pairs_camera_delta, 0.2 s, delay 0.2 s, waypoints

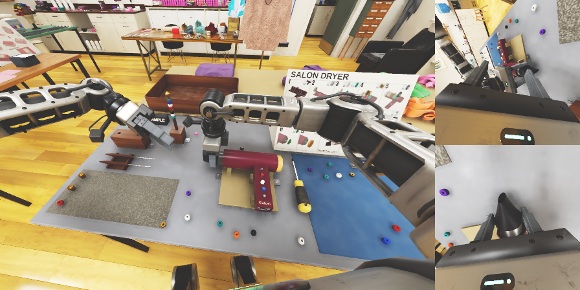R -12 42 520, 0 68 73, 12 -72 68, 56. L -132 -5 392, 80 58 14, -29 17 94, 78. Base. Head -8 47. Camera 456, 0 -68 -73

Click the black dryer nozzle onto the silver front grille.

R: position x=+2 y=-1 z=-1 rotation rx=+0.8 ry=-4.7 rz=+4.5 grip=-13 | L: position x=+0 y=+0 z=+0 rotation rx=+0.5 ry=+0.1 rz=+0.1 | base forward=+0 left=+0 turn_left=+0.0 | head pan=-0.9 tilt=+0.0
